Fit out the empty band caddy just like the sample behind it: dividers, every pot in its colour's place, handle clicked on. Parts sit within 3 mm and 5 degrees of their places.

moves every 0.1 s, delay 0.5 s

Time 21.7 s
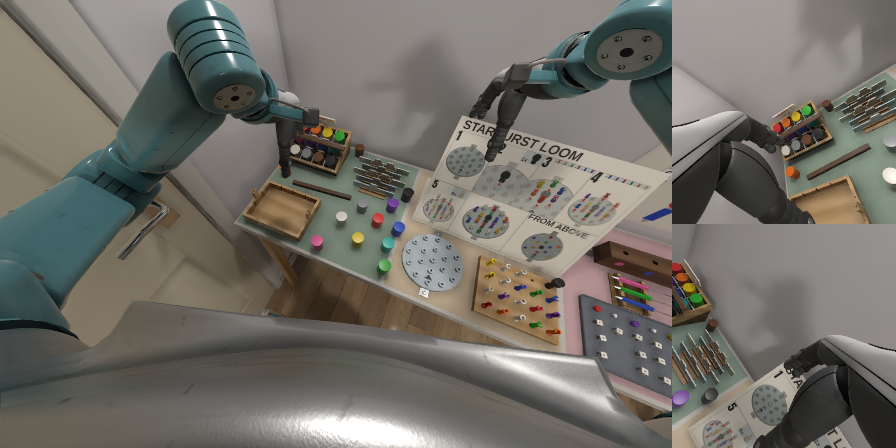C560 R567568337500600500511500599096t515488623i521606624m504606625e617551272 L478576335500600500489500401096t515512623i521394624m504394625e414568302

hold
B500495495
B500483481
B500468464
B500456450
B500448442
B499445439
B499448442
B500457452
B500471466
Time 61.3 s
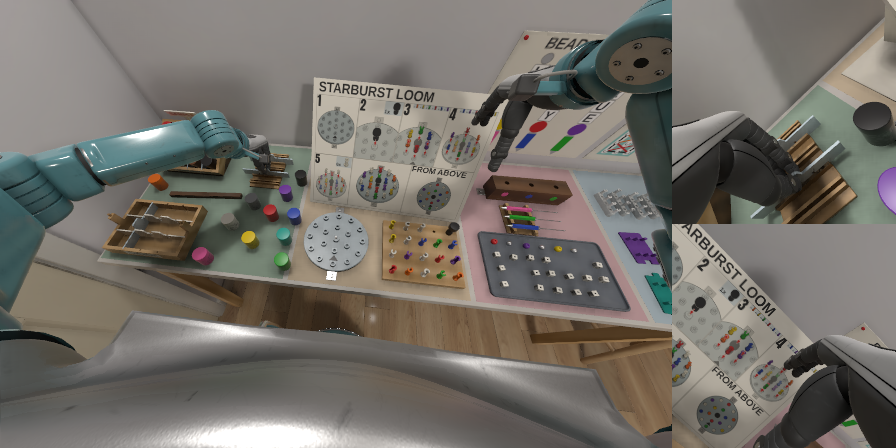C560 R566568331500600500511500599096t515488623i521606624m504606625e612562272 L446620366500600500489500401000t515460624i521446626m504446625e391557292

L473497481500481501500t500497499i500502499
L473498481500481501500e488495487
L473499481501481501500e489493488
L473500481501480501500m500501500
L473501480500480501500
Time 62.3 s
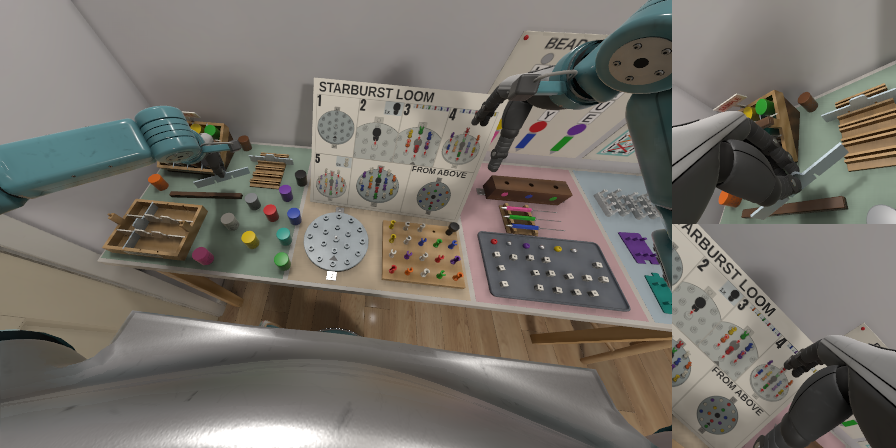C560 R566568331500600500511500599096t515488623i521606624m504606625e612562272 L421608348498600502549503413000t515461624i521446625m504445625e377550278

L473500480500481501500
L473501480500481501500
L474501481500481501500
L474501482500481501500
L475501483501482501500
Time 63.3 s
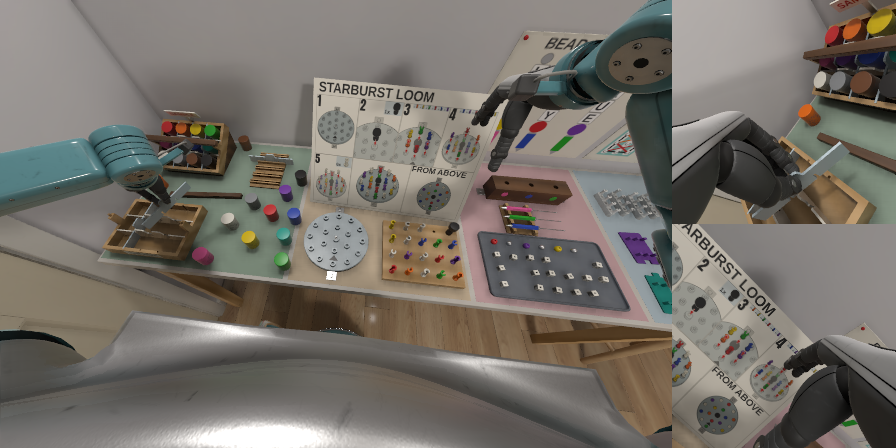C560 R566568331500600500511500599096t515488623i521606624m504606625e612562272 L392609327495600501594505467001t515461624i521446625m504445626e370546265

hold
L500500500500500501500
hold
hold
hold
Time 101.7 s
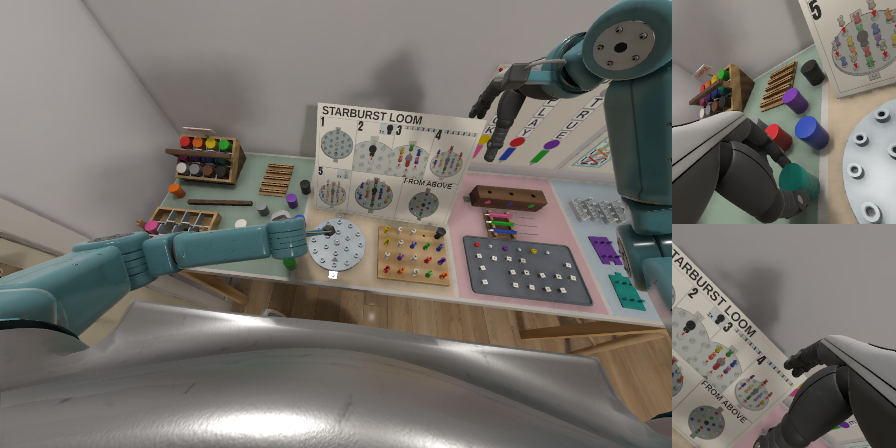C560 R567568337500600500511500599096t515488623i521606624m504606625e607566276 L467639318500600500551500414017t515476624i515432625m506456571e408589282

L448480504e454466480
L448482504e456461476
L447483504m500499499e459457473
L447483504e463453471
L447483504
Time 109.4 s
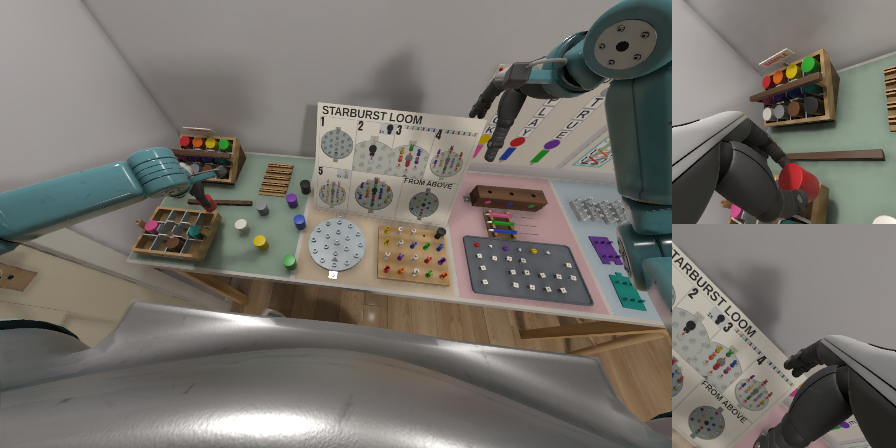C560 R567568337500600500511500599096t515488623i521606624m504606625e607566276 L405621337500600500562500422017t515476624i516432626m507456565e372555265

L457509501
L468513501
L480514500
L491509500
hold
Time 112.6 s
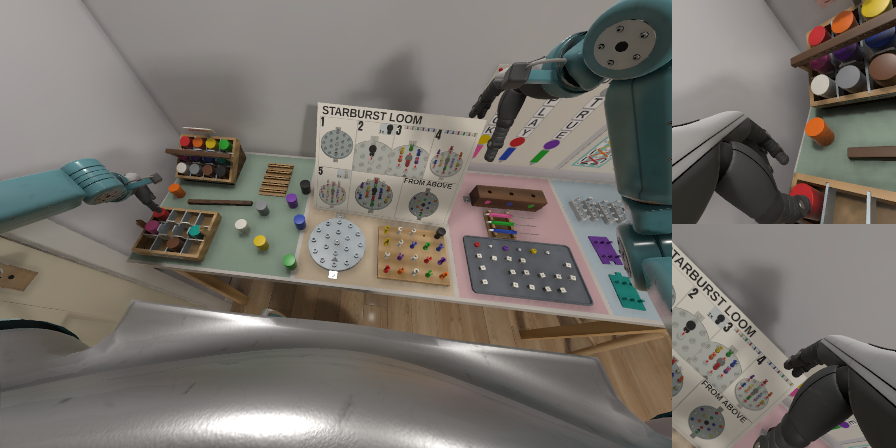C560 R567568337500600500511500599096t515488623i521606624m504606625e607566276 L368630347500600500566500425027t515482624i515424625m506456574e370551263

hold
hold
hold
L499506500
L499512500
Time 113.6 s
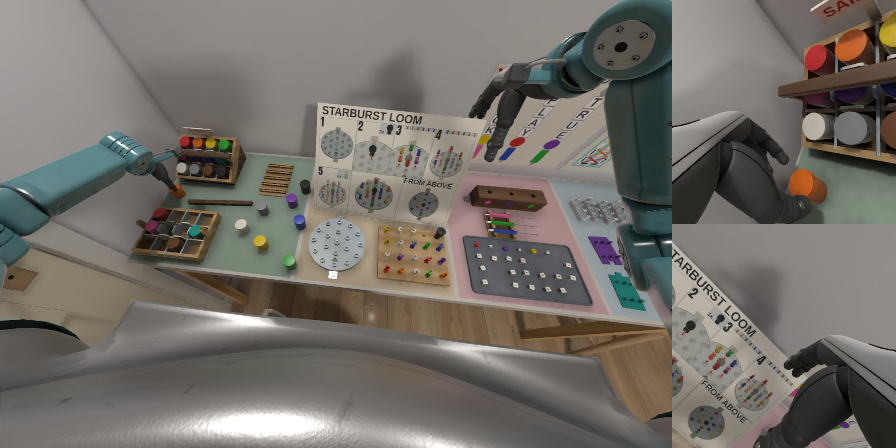C560 R567568337500600500511500599096t515488623i521606624m504606625e607566276 L369637363500600500572500431027t515482624i515424625m506456574e381564277

Lt500496500i500504500
Lt500496500i500504500
Lt500501500i500499500
L500498500t500497499i500503499m500500499
L500492499t501494499i501506499m500500497
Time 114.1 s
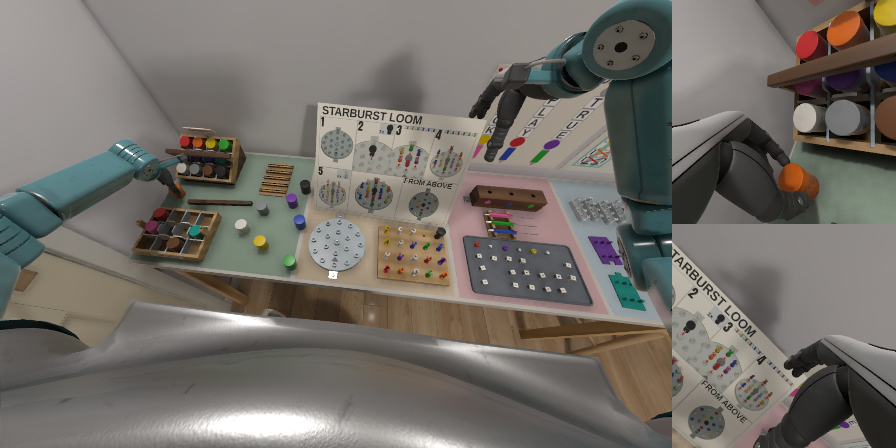C560 R567568337500600500511500599096t515488623i521606624m504606625e607566276 L369641363500600500572500431019t515477624i515428625m506456574e382566277

L500483497
L503472491m500500497
L507465483t500494499i500506499m500500497
L512471470m500500497
L515482461500501500500m500500497
L517492457
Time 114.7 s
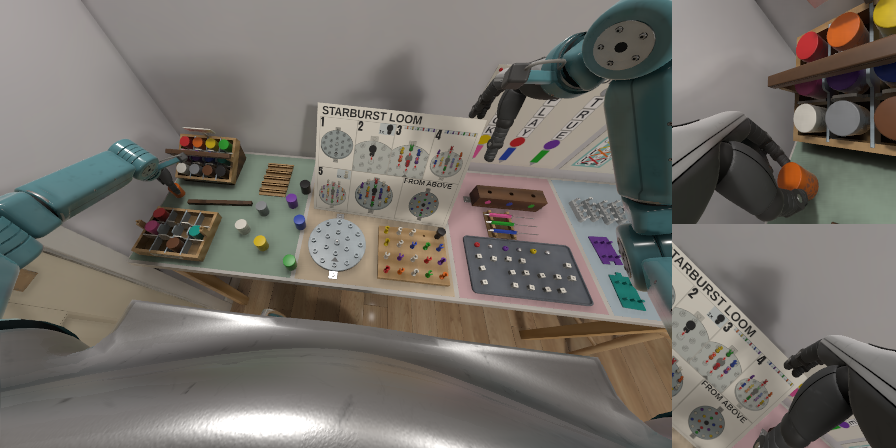C560 R567568337500600500511500599096t515488623i521606624m504606625e607566276 L369638362500600500572500431016t515475624i516430625m507456572e380564276

L517499459m500500497
L512506469
L507510481
L503508491
hold
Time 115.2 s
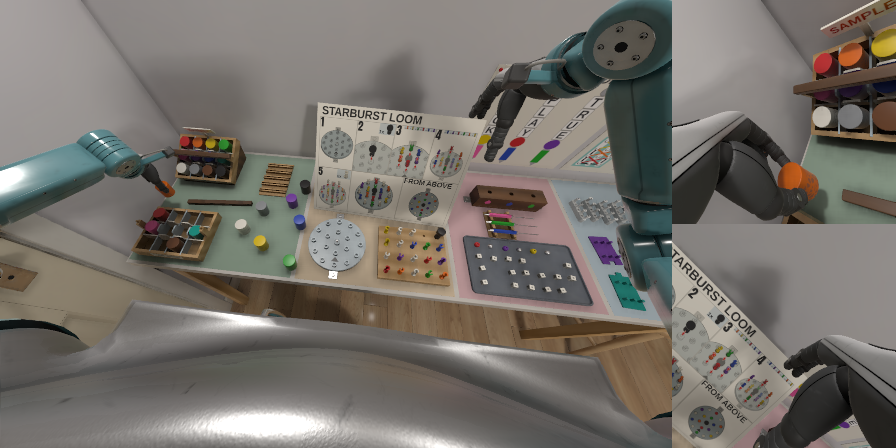C560 R567568337500600500511500599096t515488623i521606624m504606625e607566276 L374625349499600501572501430016t515475624i515431625m507456568e370552263

hold
hold
L501506500
L501514499
L500520499
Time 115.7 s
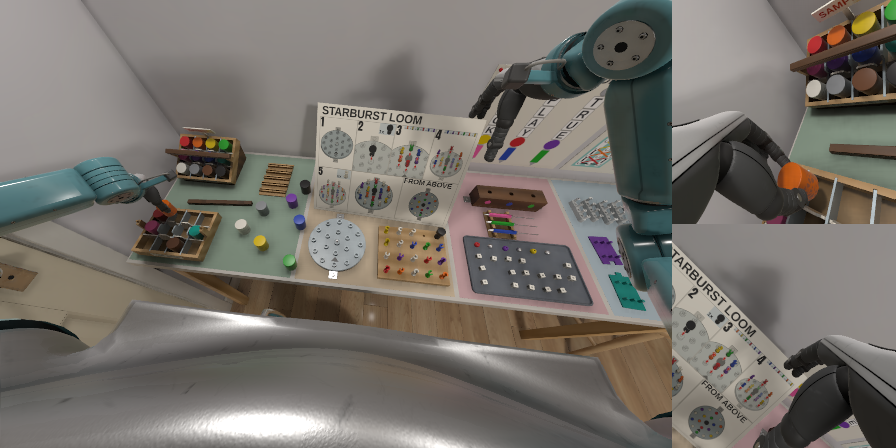C560 R567568337500600500511500599096t515488623i521606624m504606625e607566276 L379627337500600501572501430016t515475624i515431625m507456565e368549259

L500522499
L500518500
L500512500t500495499i501505499m500499499
L500507500t500498500i500502500m500499500
Lt500501500i500499500m500501500
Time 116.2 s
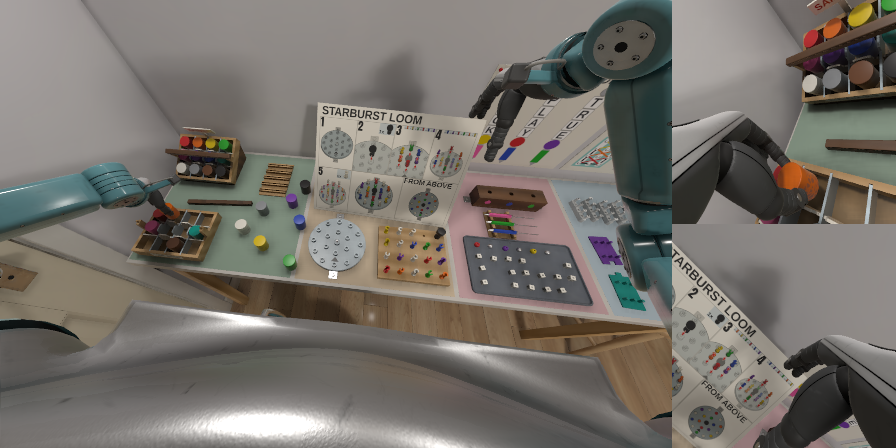C560 R567568337500600500511500599096t515488623i521606624m504606625e607566276 L379633336500600500572500430016t515475624i515431625m507456565e369551260

L500501500t500501500i500499500m500501501
Lt500502500i500498500
Lt500503500i500498500
Lt500505500i500496500m500500501
Lm500500505
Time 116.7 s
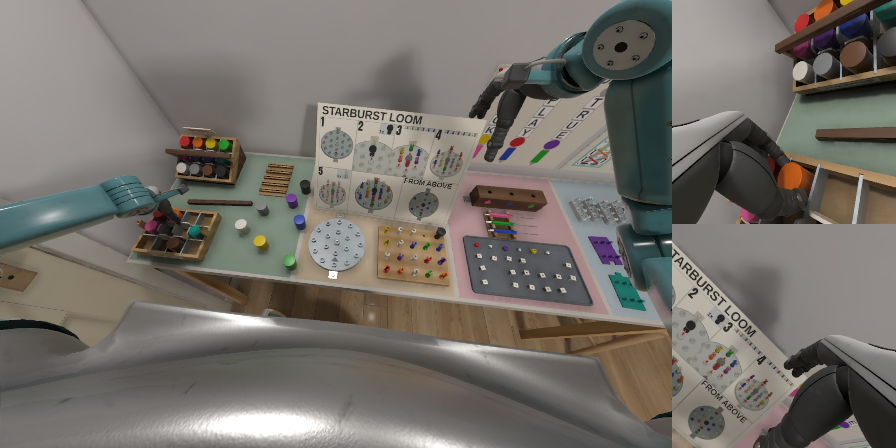C560 R567568337500600500511500599096t515488623i521606624m504606625e607566276 L379639336500600500572500430018t515476625i515429625m507456565e370555261

Lm500500506
L501498500m500500506
L502491499
L506482498m500500502
L519476494
L533475490m500500501e498490502
L543481487e502500506
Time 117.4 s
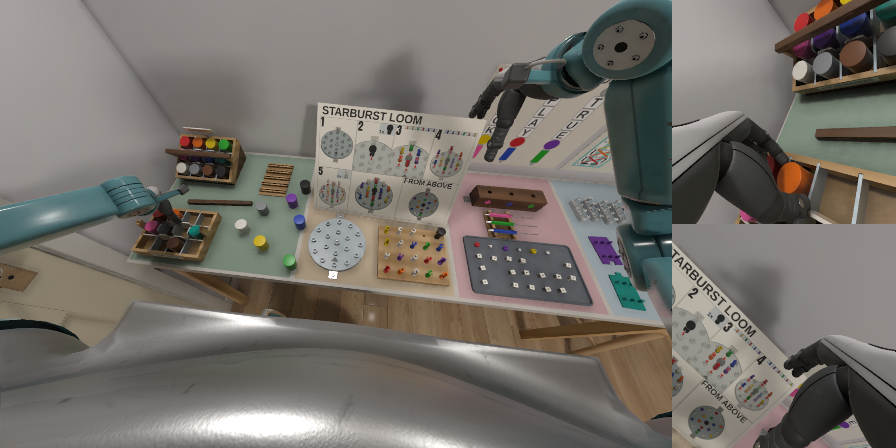C560 R567568337500600500511500599096t515488623i521606624m504606625e607566276 L379639336500600500572500430025t515481625i515425625m507457571e370555261

L548490486
L551498484
L552501484
L552504484
L552505485
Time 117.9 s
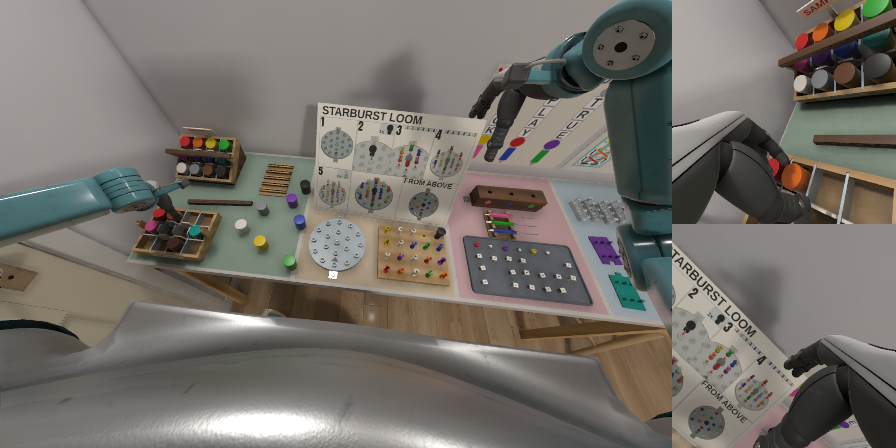C560 R567568337500600500511500599096t515488623i521606624m504606625e607566276 L390628333500600501572501430025t515481625i515425625m507457574e369551261

L550506485e525532519
L549507485e528531519
L547508486e531531517
L544510486e532529514
L533511490
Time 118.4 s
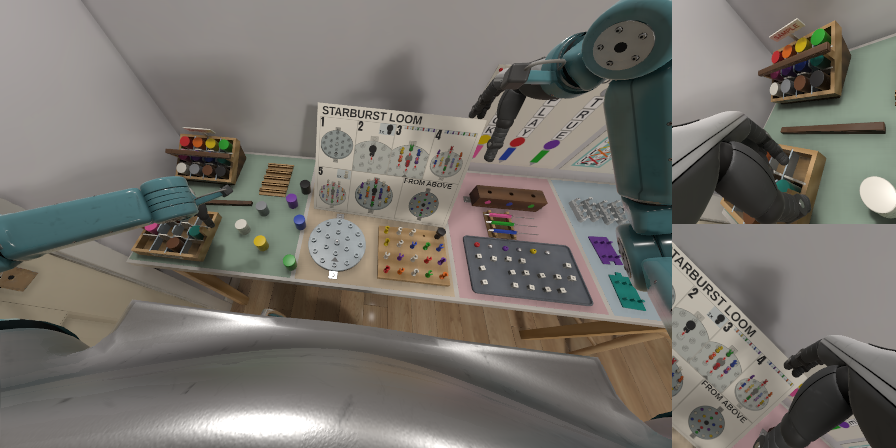C560 R567568337500600500511500599096t515488623i521606624m504606625e607566276 L417628325500600501572501430025t515481625i515425625m507457574e377566268

L522511493
L510507496
L503503499
hold
L500500500
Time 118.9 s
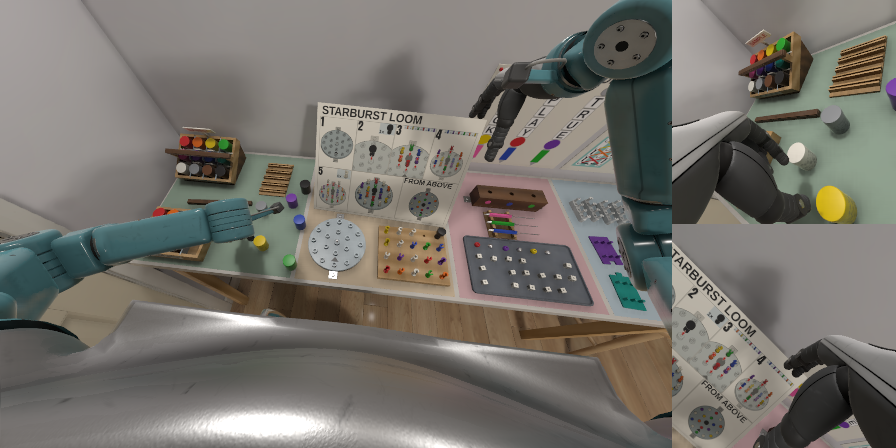C560 R567568337500600500511500599096t515488623i521606624m504606625e607566276 L442632317500600500572500430025t515481625i515425625m507457574e393581276

L500501500
L499506500
L499511500
L499513500
L500512500t500497500i500503500
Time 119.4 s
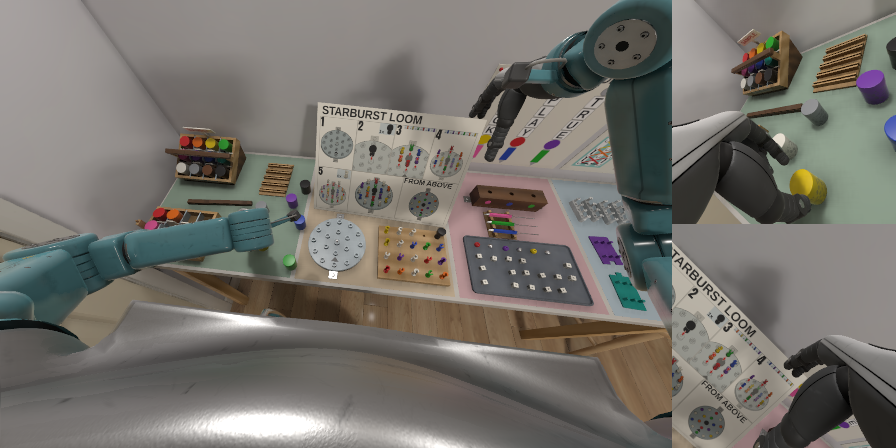C560 R567568337500600500511500599096t515488623i521606624m504606625e607566276 L446634316500600500572500430025t515481625i515425625m507457574e395583277

L500508500t500494500i500505500
L500504500500499500500i500505500
Lt500495500i500505500
Lt500495500i500505500
Lt500498499i500502499
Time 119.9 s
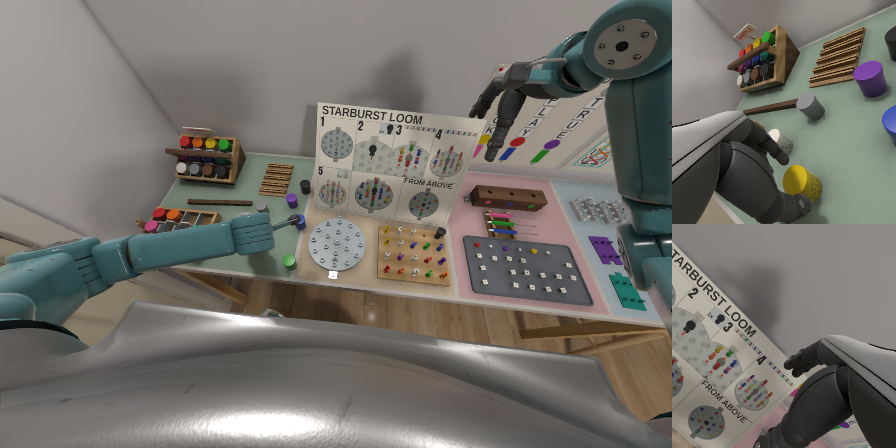C560 R567568337500600500511500599096t515488623i521606624m504606625e607566276 L446639316500600500572500430025t515481625i515426625m507457574e395585275

Lt501494498i501506498m500500498
L500499500m500500497
L499491501i501506499m500500497
L496482502t500494499m500500497
L486474505m500500497
L476469508m500500497e477475501
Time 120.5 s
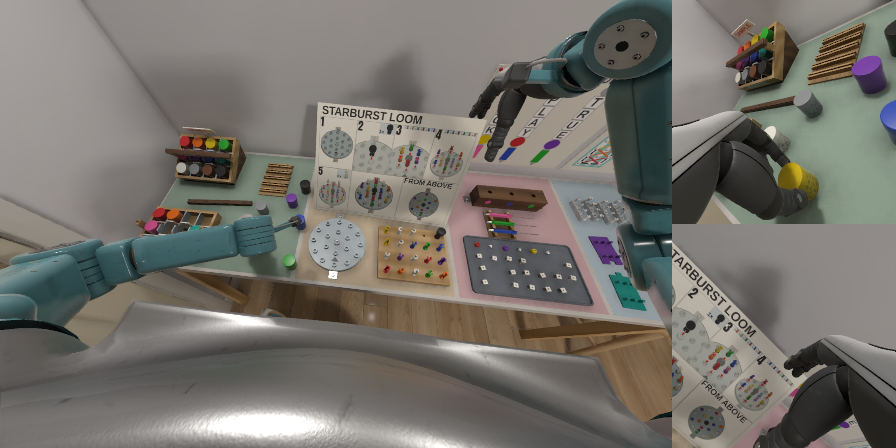C560 R567568337500600500511500599096t515488623i521606624m504606625e607566276 L446640316500600500572500431017t515475624i515431625m507457573e396585275

L466470512
L460476514m500500497
L456482515
L453486516
L452490517t501494499m500499499
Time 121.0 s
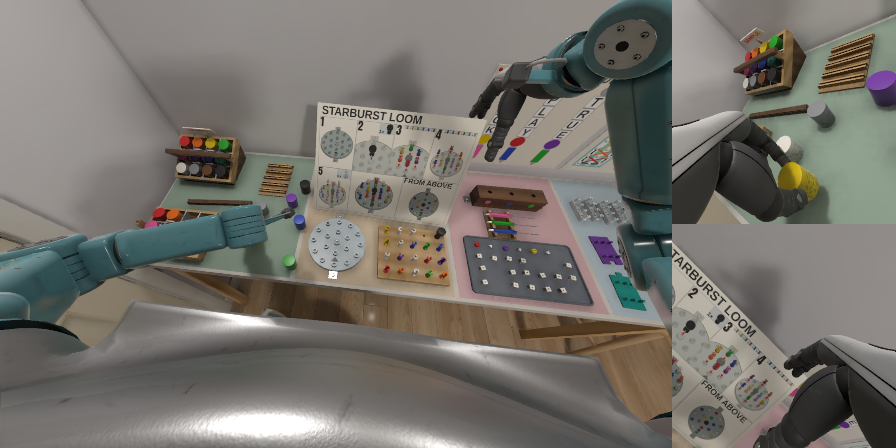C560 R567568337500600500511500599096t515488623i521606624m504606625e607566276 L440630318500600500572500431016t515475624i516431625m507457568e390579276

L452493517
L453496516
L455499515
L458506514
L463513513
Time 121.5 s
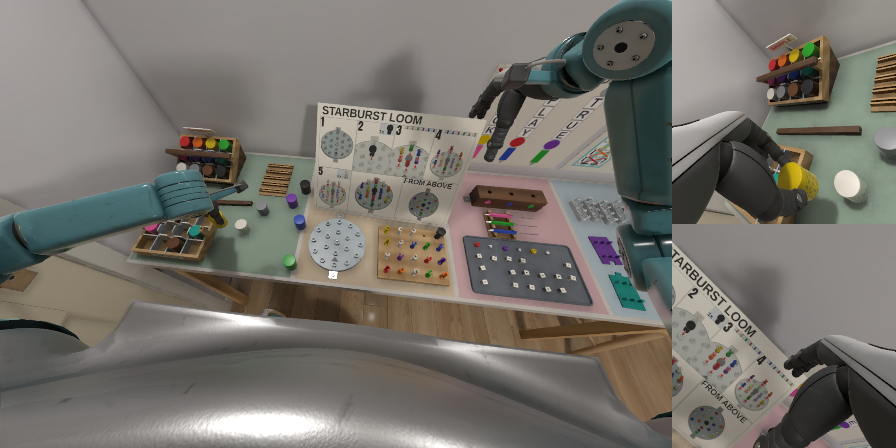C560 R567568337500600500511500599096t515488623i521606624m504606625e607566276 L416621326500600500572500431016t515475624i516431625m507456565e375562268

L475517509
L488517504
L497511501
hold
hold
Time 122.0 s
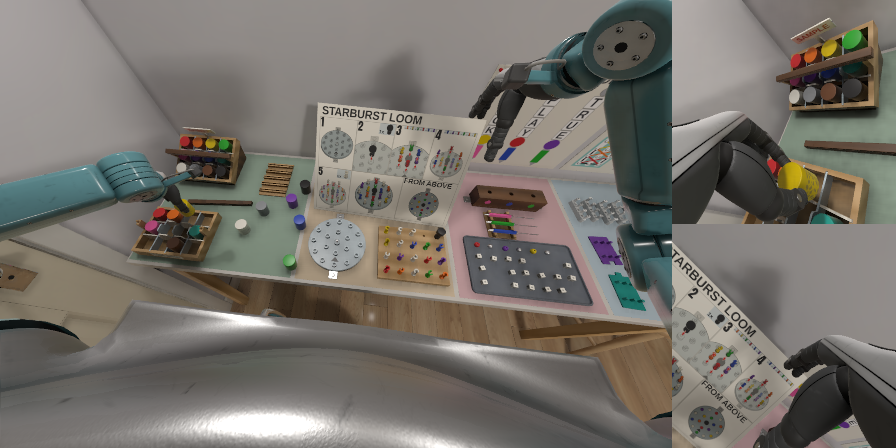C560 R567568337500600500511500599096t515488623i521606624m504606625e607566276 L393623334500600500572500431017t515475624i516431625m507456565e369551261

L500500500
L500501500
L501507500
L501514499
L501520499
L501522500e503507504
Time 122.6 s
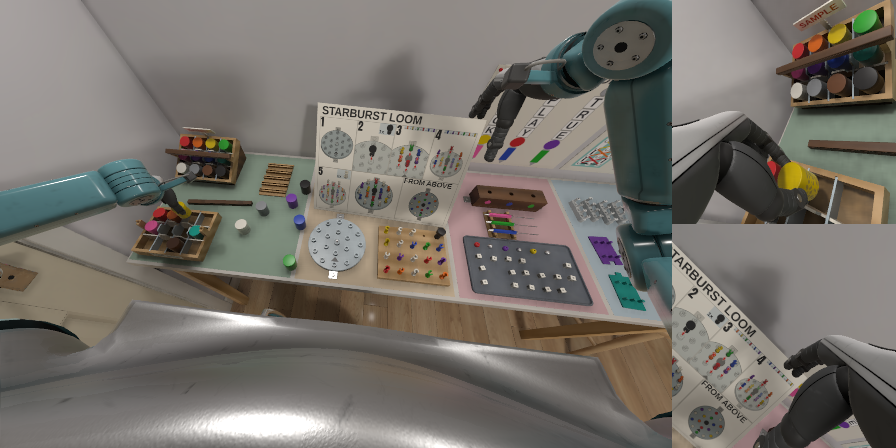C560 R567568337500600500511500599096t515488623i521606624m504606625e607566276 L390627335500600500572500431017t515475624i516431625m507456565e369553261

L500518500e503506504
L500511501t500496499i500504499
L500507499t500499500i500502500
L500503500t500501500i500499500
Lt500501500i500499500
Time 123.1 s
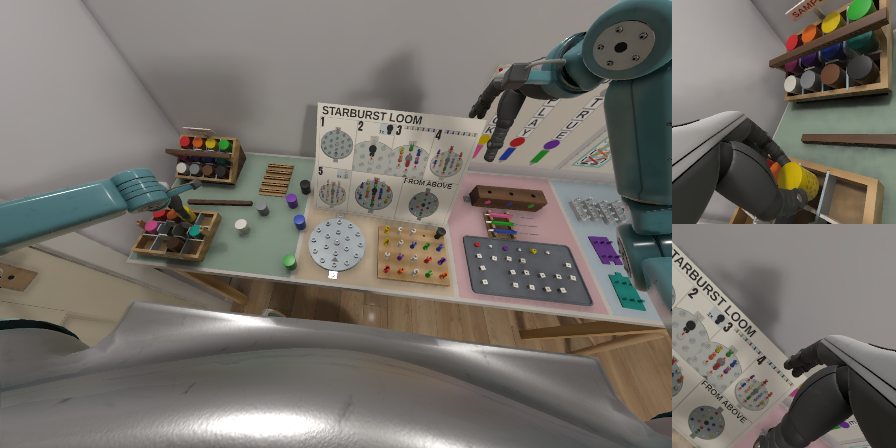C560 R567568337500600500511500599096t515488623i521606624m504606625e607566276 L391635335500600500572500431017t515475624i516431625m507456565e371556263

Lt500502500i500498500
Lt500502500i500497500
Lt500503500i500496500
Lt500504500m500501504
L500499500m500500506
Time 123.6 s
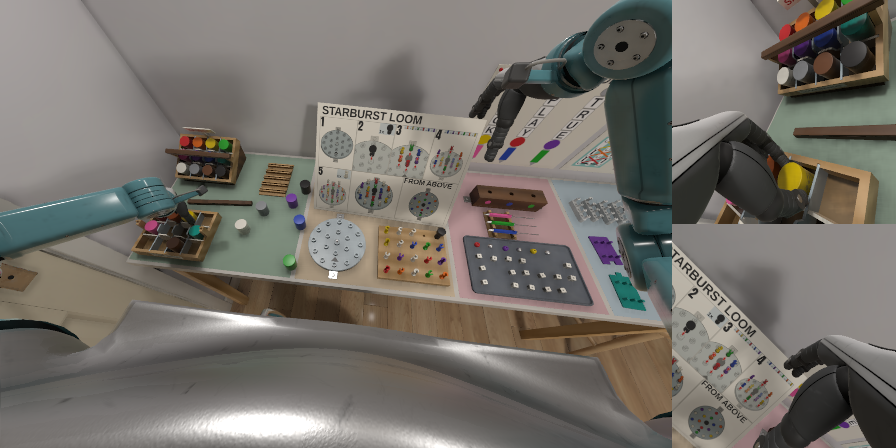C560 R567568337500600500511500599096t515488623i521606624m504606625e607566276 L390639335500600500572500431019t515476624i515429625m507456565e372558263

L501492499m500500506
L504483498500501499500m500500505
L514475494
L525471489500501500500
L534476485500502500500m499500501
L541484482499502500500
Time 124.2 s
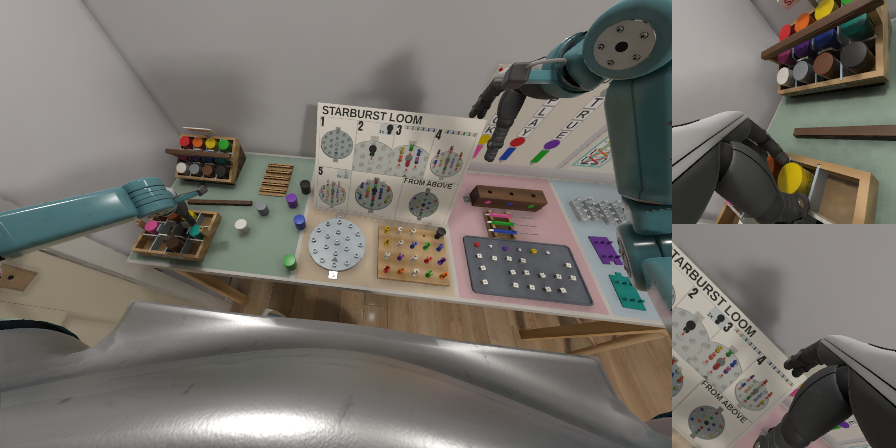C560 R567568337500600500511500599096t515488623i521606624m504606625e607566276 L391638335500600500572500431025t515481624i515425625m507456570e371557263

L545492481499502500500m500500501
L546497481500502500500
L547502479500502500500
L547504479499502500500
L547506479499503500500e524530517
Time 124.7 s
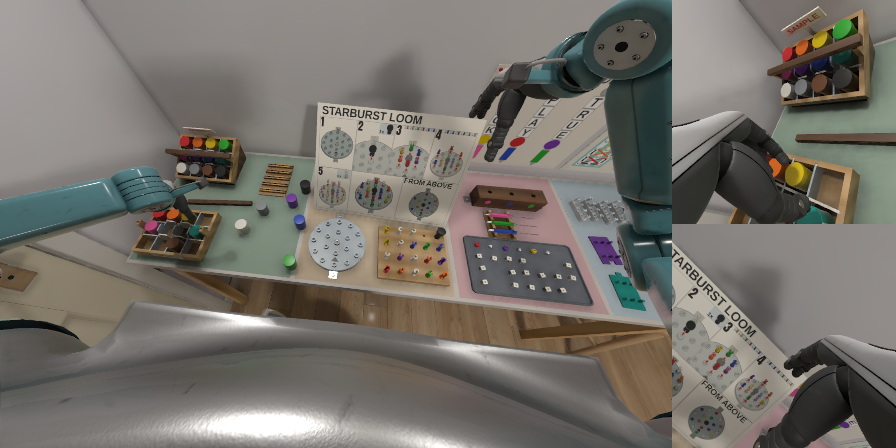C560 R567568337500600500511500599096t515488623i521606624m504606625e607566276 L402626330500600501571500429025t515481624i515425625m506456574e371555263

L547506480
L546507481500502500500
L545507481499502500500e533527516
L540507483499502499500e529504531
L533506486500502499500e526482546
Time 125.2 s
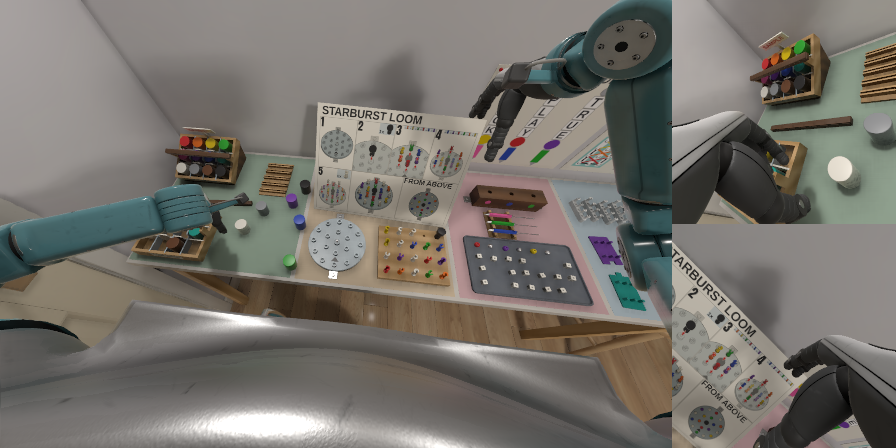C560 R567568337500600500511500599096t515488623i521606624m504606625e607566276 L428625319500600500568500426025t515481624i515425625m506456574e380570270

L529507487500502500500e530475550
L532508486e540479546
L533509485499501500500e545487536
L527510488e536496520
L518510492499501500500e523503508
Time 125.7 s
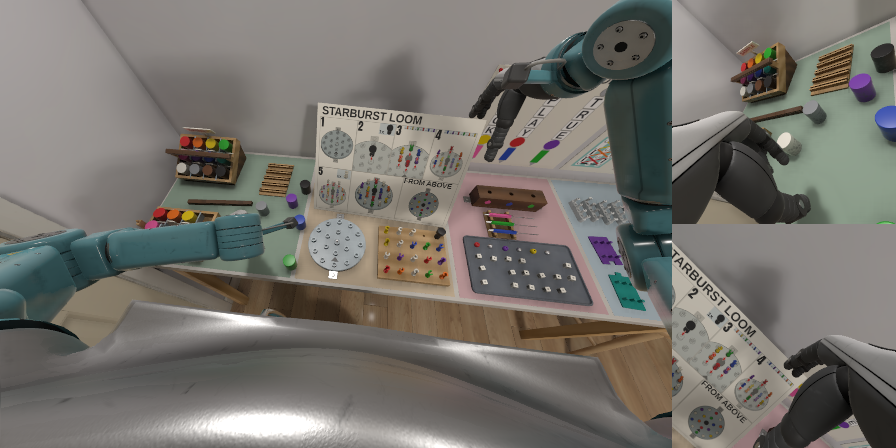C560 R567568337500600500511500599096t515488623i521606624m504606625e607566276 L451629309501600500565500424025t515481624i515425625m506456574e396577285

L508506496
hold
hold
L501505500
L501511500
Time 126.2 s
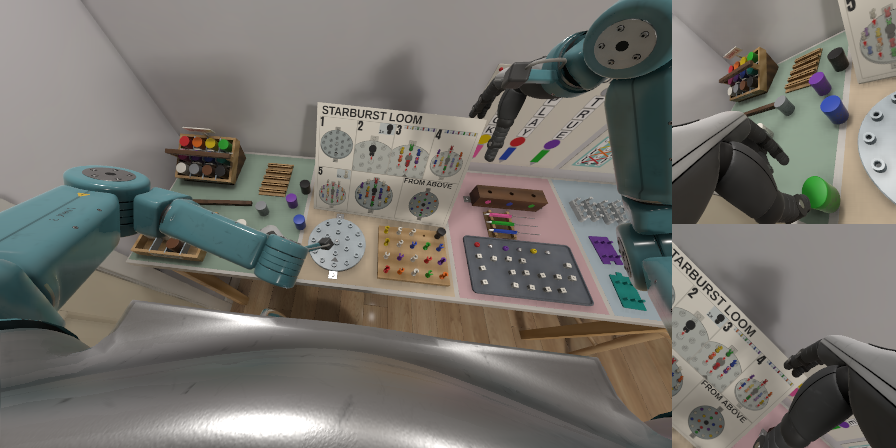C560 R567568337500600500511500599096t515488623i521606624m504606625e607566276 L467633302500600501563500422025t515481624i515425625m506456574e415572300

L500514500
L500512500t500497500i500502500
L500508500t500495500i500504500
L500504499i500504500
Lt500496500i500504500
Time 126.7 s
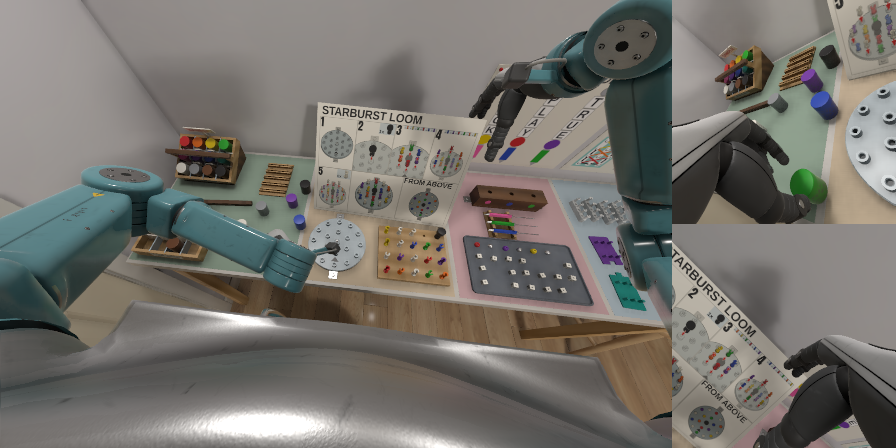C560 R567568337500600500511500599096t515488623i521606624m504606625e607566276 L468636302500600500562500422025t515481624i515425625m506456574e416573300

Lt500497500i500504500
Lt500496500i500504500
Lt500499500i500502500
L499499501t501495499i501505499m500500498
L494495503i501506499m500500497
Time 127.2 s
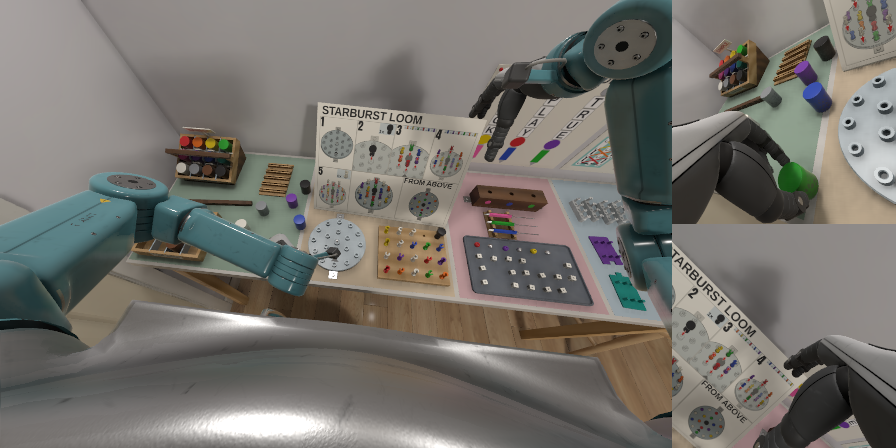C560 R567568337500600500511500599096t515488623i521606624m504606625e607566276 L468640301500600500562500422019t515477624i515429625m506456574e416575299

L488490506t500493499i500507499m500500497
L477485512m500500497e476480501
L466483517m500500497e465473497
L460484519m500500497e458471491
L458485520m500500497e457471486
L457485521e458471481
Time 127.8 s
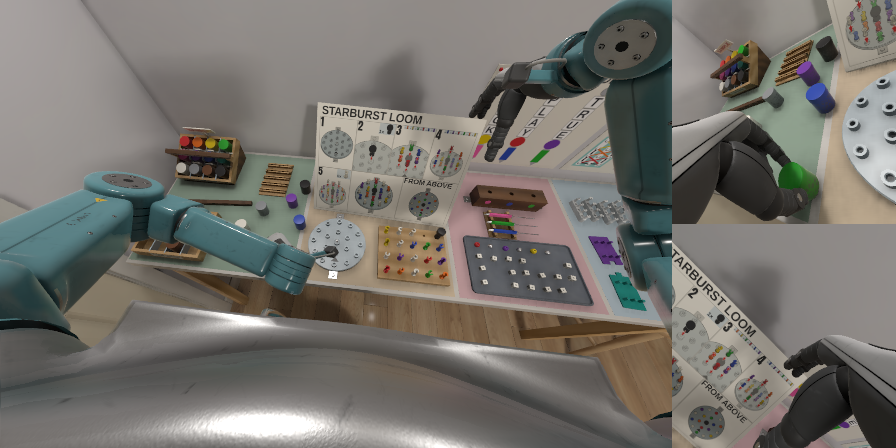C560 R567568337500600500511500599096t515488623i521606624m504606625e607566276 L466638303500600500562500422016t515475624i516431626m507456572e413573299

L457485521m500500497e461472476
L457486522e464473473
L456486522e469476471
L456488521e472479470
L457489521
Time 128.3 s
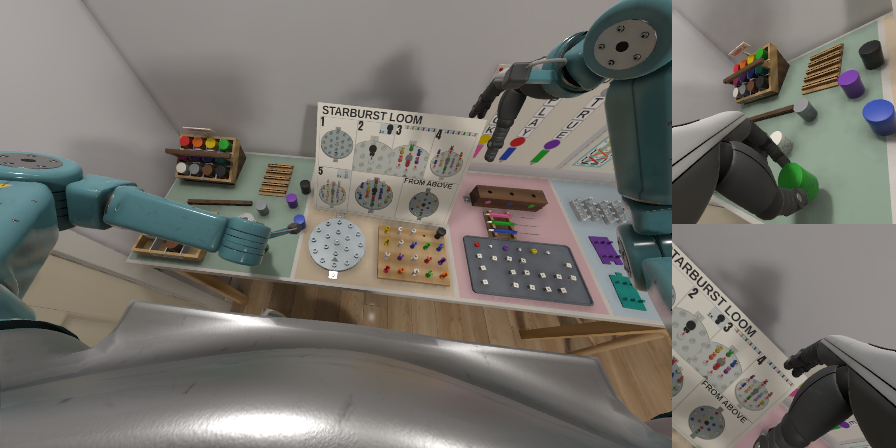C560 R567568337500600500511500599096t515488623i521606624m504606625e607566276 L445629313501600500562499422016t515475625i515431626m507456567e392557293

L458491521
L459495520
L460501519
L464507517
L476513512
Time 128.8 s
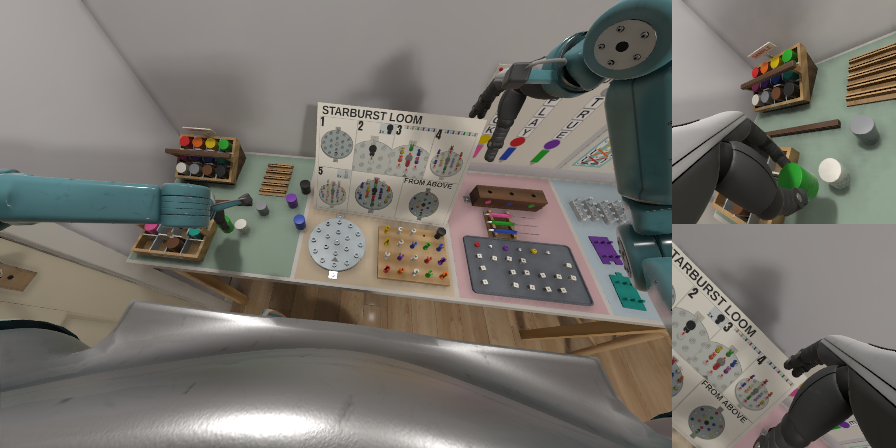C560 R567568337500600500511500599096t515488623i521606624m504606625e607566276 L421623324501600500562499422016t515475625i515431626m507456565e375545278

L488515506501500501500
L496510502
hold
hold
hold
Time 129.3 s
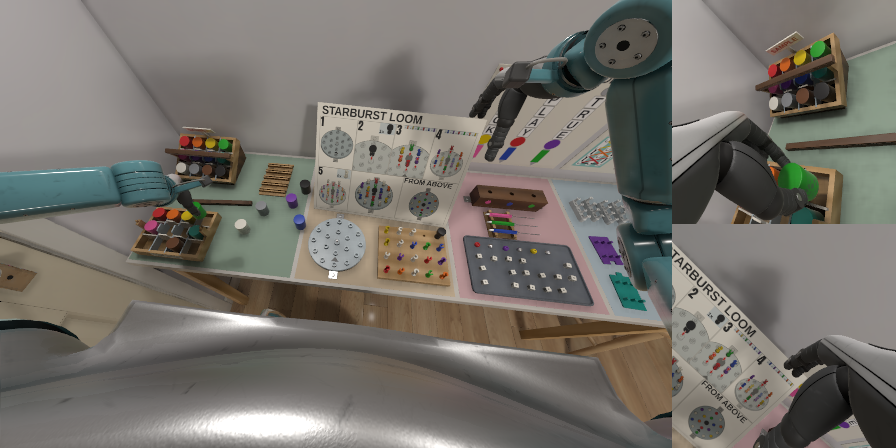C560 R567568337500600500511500599096t515488623i521606624m504606625e607566276 L402624334501600499562499422016t515475625i515431626m507456565e370543269

L501507500
L501515500
L501520500
L500521500e506505510
L500518500
L500512501t500495499i501505499m500499500
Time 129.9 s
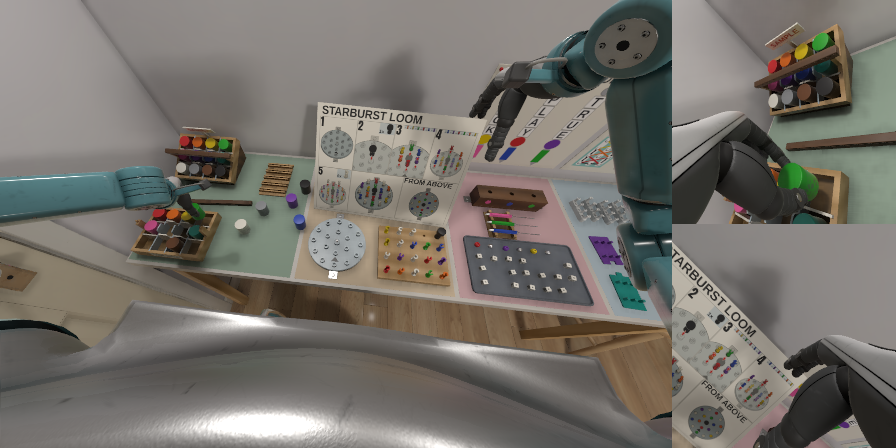C560 R567568337500600500511500599096t515488623i521606624m504606625e607566276 L401627334500600500562500422016t515475625i515431626m507456565e371544270

L500507499t500498500i500502500m500499500
L500503500t500501500i500499500m500501500
Lt500501500i500499500m500501500
Lt500502500i500498500
Lt500503500i500498500
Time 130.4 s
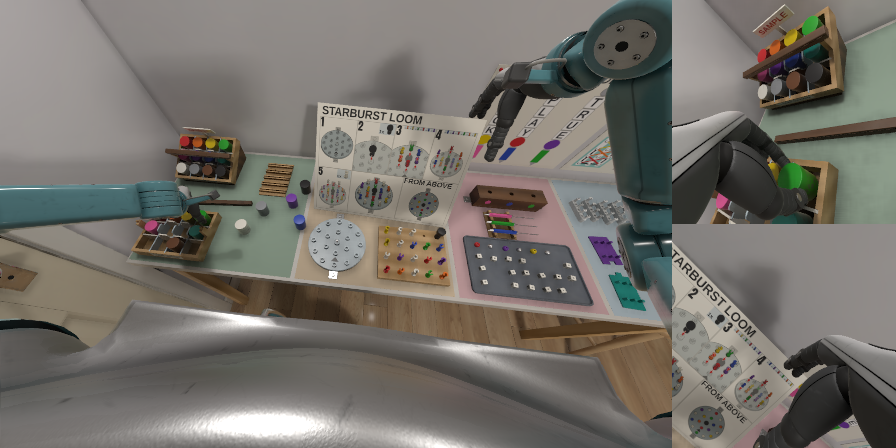C560 R567568337500600500511500599096t515488623i521606624m504606625e607566276 L401637334500600500562500422016t515475625i515431626m507456565e373547274

Lt500505500i500495500m500500502
Lt500505500m500500505
Lm500500506
Lm500500506
L501496500
L503489501i501501500m500500503
